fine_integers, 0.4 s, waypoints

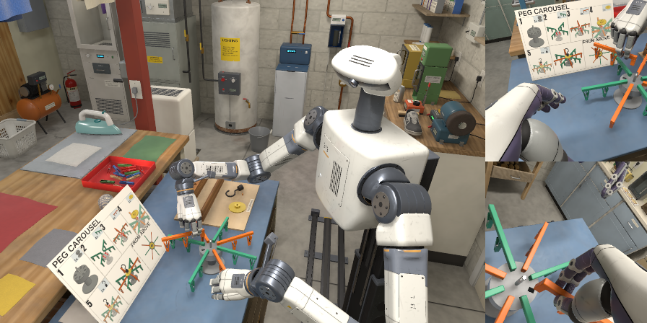R 523 -178 176, 2 1 -100, -13 99 1, 5, tips 15 37 125, 24 57 125, 7 57 126, -10 43 56, -22 42 51. L 428 123 228, -18 -47 -87, -93 36 1, 96, tips 15 12 123, 21 -106 124, 4 -106 125, -13 -107 122, -28 -104 102. Base. Camera 559 777 1016, -18 -84 -51, -98 21 1
52275,-17830,17613,-2008,31121,119,530,1541,3672,12451,2397,5694,12519,671,5709,12553,-983,4291,5622,-2168,4157,5091,42822,12264,22820,15181,-22056,4003,9600,1502,1199,12308,2111,-10565,12424,400,-10619,12530,-1256,-10690,12154,-2816,-10437,10222,0,0,0

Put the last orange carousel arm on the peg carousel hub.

52651,-16207,13295,-3770,30962,140,0,1622,5058,11958,2265,5049,12283,547,4952,12180,-994,4314,5613,-2131,4158,5085,42771,12236,22833,15179,-22053,4021,9600,1499,1195,12309,2111,-10563,12425,400,-10616,12531,-1257,-10692,12153,-2816,-10435,10223,2,-1,-1
